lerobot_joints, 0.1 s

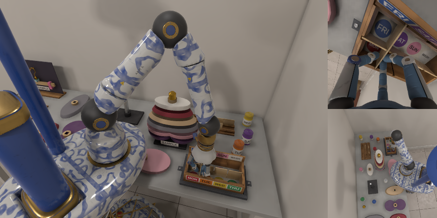R joints 32 39 -22 127 41 22 -22, 284 -276 57, 0 1 -100, 40 -92 -1, 8, tips 0 -17 146, 7 6 142, -7 6 142. Torso joints 578. Base. Camera -187 -475 740, 62 51 -60, 63 -78 -2
{"j1.pos": 31.8, "j2.pos": 39.0, "j3.pos": -22.3, "j4.pos": 126.7, "j5.pos": 41.3, "j6.pos": 22.1, "j7.pos": -22.1, "grip.pos": 5, "thumb_x.pos": 0.0, "thumb_y.pos": -16.7, "thumb_z.pos": 146.2, "index_x.pos": 6.8, "index_y.pos": 6.4, "index_z.pos": 141.6, "middle_x.pos": -6.9, "middle_y.pos": 6.2, "middle_z.pos": 142.0, "t1.pos": 578.0, "forward.pos": 0.0, "left.pos": 0.0, "turn_left.pos": 0.0}

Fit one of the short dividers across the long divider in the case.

{"j1.pos": 30.1, "j2.pos": 38.3, "j3.pos": -24.2, "j4.pos": 126.2, "j5.pos": 39.6, "j6.pos": 24.2, "j7.pos": -20.5, "grip.pos": 24, "thumb_x.pos": 0.0, "thumb_y.pos": -16.4, "thumb_z.pos": 146.0, "index_x.pos": 28.1, "index_y.pos": 13.5, "index_z.pos": 148.8, "middle_x.pos": -25.1, "middle_y.pos": 11.8, "middle_z.pos": 148.2, "t1.pos": 577.3, "forward.pos": -0.1, "left.pos": -0.1, "turn_left.pos": 0.0}
